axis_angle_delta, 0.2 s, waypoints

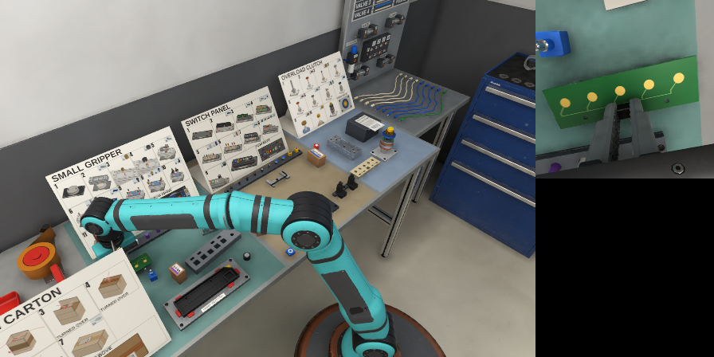R 630 582 38, 0 0 -100, -8 100 0, 13. Base. Camera -146 615 975, 59 -45 -67, -61 -80 0

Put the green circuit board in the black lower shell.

position: -0.2 -0.8 3.5; rotation: -0.22 -0.63 -0.75 0.5; gripper: 0.0
